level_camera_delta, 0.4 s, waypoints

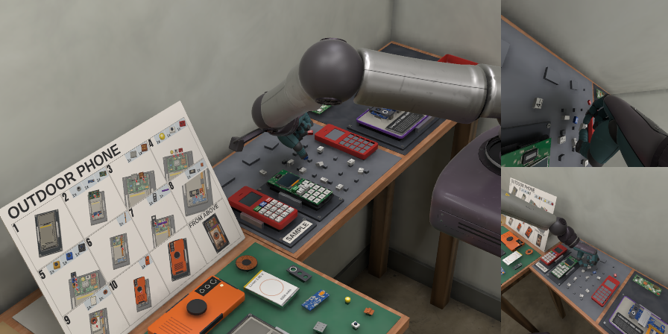R 92 1034 1508, 51 85 11, -19 -2 98, 3, tips 18 33 107, 18 58 108, 7 45 64, -10 41 58, -22 41 52. Base. Camera 1071, -1 58 81, 100 2 0

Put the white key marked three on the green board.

R510491412500580500497t500504498i501495498m500500500r500500500l500500500 B500500500
